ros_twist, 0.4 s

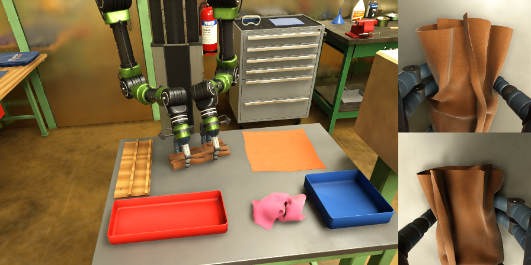R 452 53 867, 0 0 -100, -93 -37 0, 68, tips 0 -42 145, 12 41 147, -12 46 146. L 407 159 867, -1 0 -100, 93 38 -1, 68, tips 0 43 145, 12 -44 147, -12 -40 147. Base. Camera 1353 162 1560, -84 -4 -54, -3 100 -4

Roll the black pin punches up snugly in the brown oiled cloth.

right_twist: {linear: {x: 0.002, y: 0.000, z: 0.011}, angular: {x: 0.00, y: 0.00, z: 0.00}}
right_gripper: {position: 0.051}
right_thumb: {thumb_x: 0.000, thumb_y: 0.000, thumb_z: 0.000}
right_index: {index_x: 0.000, index_y: -0.003, index_z: 0.000}
right_middle: {middle_x: 0.000, middle_y: 0.000, middle_z: 0.000}
left_twist: {linear: {x: 0.000, y: -0.002, z: 0.012}, angular: {x: 0.00, y: 0.00, z: 0.00}}
left_gripper: {position: 0.047}
left_thumb: {thumb_x: 0.000, thumb_y: -0.003, thumb_z: 0.001}
left_index: {index_x: 0.000, index_y: 0.000, index_z: 0.000}
left_middle: {middle_x: 0.000, middle_y: 0.003, middle_z: -0.001}
cmd_vel: {linear: {x: 0.000, y: 0.000}, angular: {z: 0.000}}
